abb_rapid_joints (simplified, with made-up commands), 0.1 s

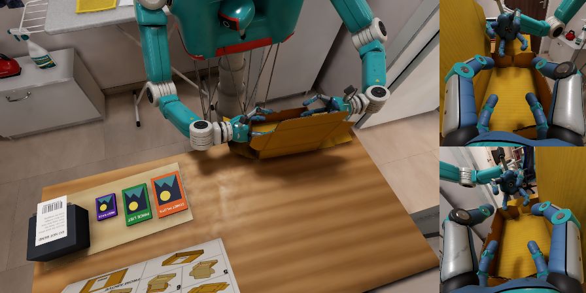R joints 19 12 -12 95 -88 72 -93, 432 -37 110, 5 99 -13, 44 -13 -89, 72, tips 0 -42 123, 42 0 123, 0 43 123, -42 0 123. L joints 33 41 -39 85 -47 63 -133, 438 106 99, -11 -98 -16, -73 -3 69, 72, tips 0 43 123, 42 0 123, 0 -43 123, -38 0 123. Torso joints 480. Base. Camera 781 -302 708, -47 14 -87, 30 95 -1
T_ROB_R: MoveAbsJ [19.3,12.1,-11.8,95.3,-88.1,72.1,-93.1], v10, fine, tool0;
T_ROB_R: g_MoveTo 71.9;
T_ROB_R: Set_thumb [0.0,-42.3,123.3];
T_ROB_R: Set_index [42.2,0.0,123.4];
T_ROB_R: Set_middle [0.0,43.0,123.3];
T_ROB_R: Set_ring [-42.3,0.0,123.0];
T_ROB_L: MoveAbsJ [33.0,41.4,-38.7,85.4,-47.5,62.6,-133.0], v10, fine, tool0;
T_ROB_L: g_MoveTo 72.1;
T_ROB_L: Set_thumb [0.0,42.7,123.3];
T_ROB_L: Set_index [42.2,0.0,123.3];
T_ROB_L: Set_middle [0.0,-42.8,123.0];
T_ROB_L: Set_ring [-38.1,0.0,123.1];
Set_torso [480.4];
Set_base [0.0,0.0,0.0];

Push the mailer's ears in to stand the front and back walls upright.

T_ROB_R: MoveAbsJ [18.0,15.0,-9.4,101.6,-89.7,74.2,-88.7], v300, fine, tool0;
T_ROB_R: g_MoveTo 53.0;
T_ROB_R: Set_thumb [0.0,-30.6,123.3];
T_ROB_R: Set_index [30.6,0.0,123.4];
T_ROB_R: Set_middle [0.0,32.9,123.3];
T_ROB_R: Set_ring [-30.8,0.0,123.0];
T_ROB_L: MoveAbsJ [32.8,40.6,-38.8,84.1,-47.3,63.0,-133.9], v60, fine, tool0;
T_ROB_L: g_MoveTo 71.8;
T_ROB_L: Set_thumb [0.0,43.0,123.2];
T_ROB_L: Set_index [42.5,0.0,123.3];
T_ROB_L: Set_middle [0.0,-43.2,122.8];
T_ROB_L: Set_ring [-46.7,0.0,123.1];
Set_base [-0.1,0.0,0.0];
